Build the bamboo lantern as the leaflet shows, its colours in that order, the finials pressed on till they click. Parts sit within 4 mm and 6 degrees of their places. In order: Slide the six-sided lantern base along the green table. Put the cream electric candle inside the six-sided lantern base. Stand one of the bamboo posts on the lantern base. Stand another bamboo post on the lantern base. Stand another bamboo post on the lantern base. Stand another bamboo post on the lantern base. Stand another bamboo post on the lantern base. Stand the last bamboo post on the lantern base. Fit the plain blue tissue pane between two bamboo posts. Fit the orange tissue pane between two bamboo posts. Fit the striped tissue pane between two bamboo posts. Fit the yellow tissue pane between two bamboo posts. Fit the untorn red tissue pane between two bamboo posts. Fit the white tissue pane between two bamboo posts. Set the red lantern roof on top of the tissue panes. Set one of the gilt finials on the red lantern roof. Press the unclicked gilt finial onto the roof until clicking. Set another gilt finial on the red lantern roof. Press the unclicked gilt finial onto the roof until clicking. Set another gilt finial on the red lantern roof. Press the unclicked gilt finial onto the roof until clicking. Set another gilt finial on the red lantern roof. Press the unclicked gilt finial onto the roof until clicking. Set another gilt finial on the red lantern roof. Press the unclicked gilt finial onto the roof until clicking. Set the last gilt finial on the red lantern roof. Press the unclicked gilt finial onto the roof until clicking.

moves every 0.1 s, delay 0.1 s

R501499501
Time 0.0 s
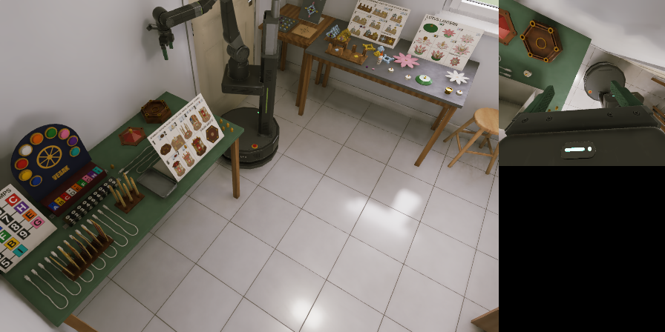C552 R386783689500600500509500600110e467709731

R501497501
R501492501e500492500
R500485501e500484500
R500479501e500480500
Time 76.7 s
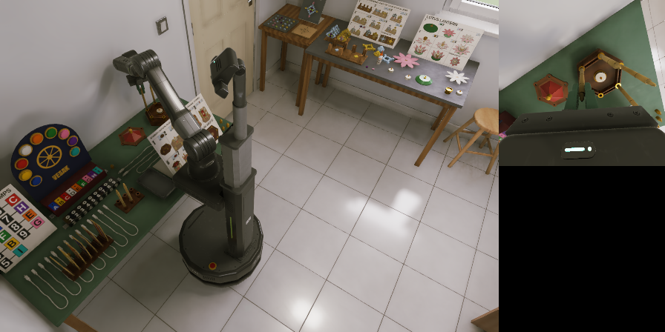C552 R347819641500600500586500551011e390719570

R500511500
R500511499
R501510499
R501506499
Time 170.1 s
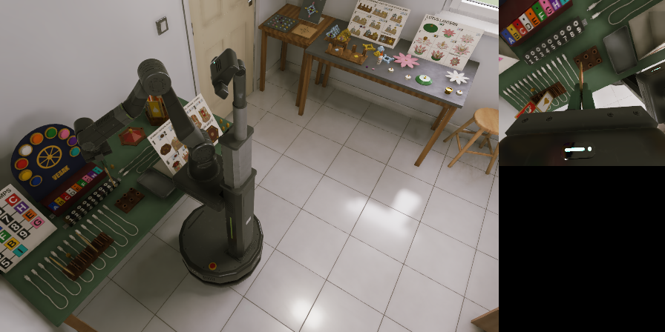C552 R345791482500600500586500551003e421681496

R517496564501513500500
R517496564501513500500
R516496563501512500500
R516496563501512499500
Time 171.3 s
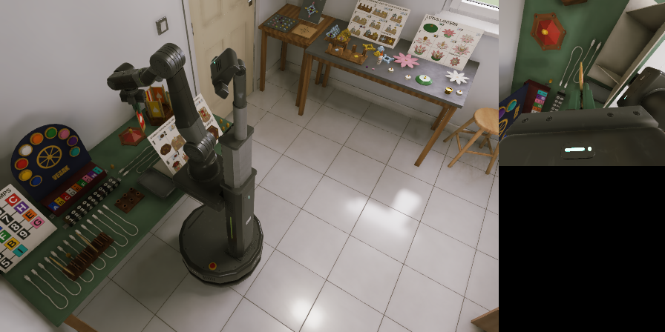C552 R366785566499600499600501494003e428679517

R516496565501512500500
R517496564501512500500
R517496564501513499500
R516496564501513499500
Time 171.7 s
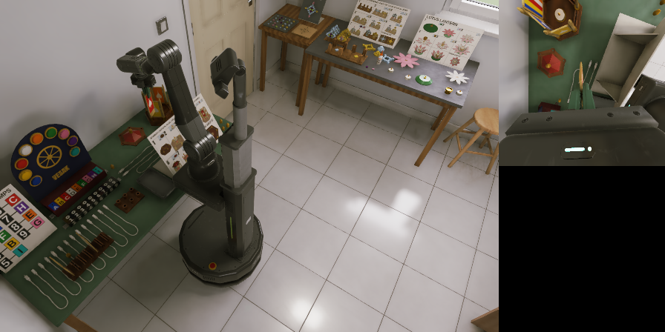C552 R373784595499600499597500475003e423682529

R516496563501512500500
R516496560501512500500
R513497549501510500500
R509498535501507500500
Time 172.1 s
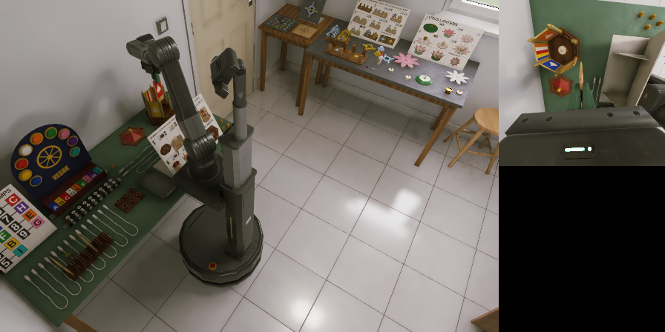C552 R380782622500600500590500457003e419688546

R505498517
R502499504500501500500
R500499499
hold
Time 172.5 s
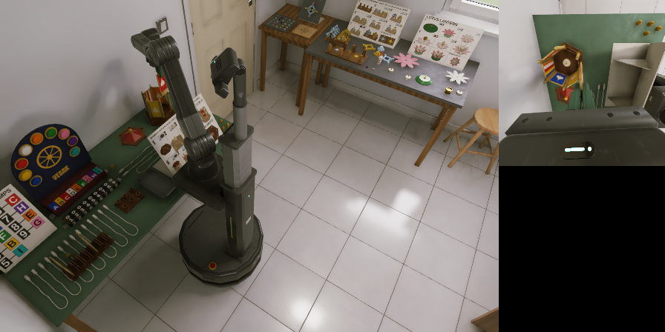C552 R383782632500600500587500451003e418691552

hold
hold
R500499498
R500499496
hold
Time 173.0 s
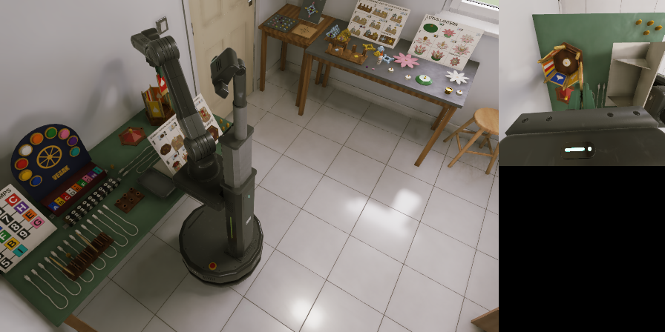C552 R383782632500600500587500451003e417691552

hold
hold
hold
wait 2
R499512500
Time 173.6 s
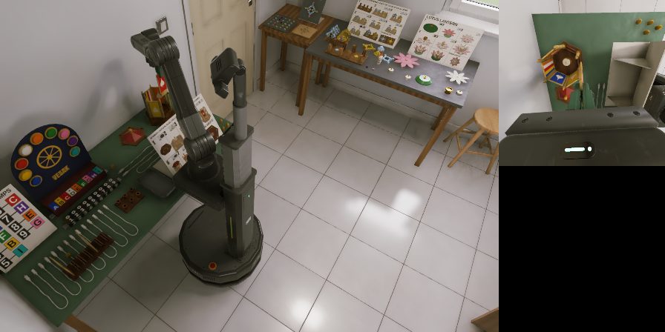C552 R383782632500600500587500451003e417691552

R498528500
R497545501
R496554501
R495557502
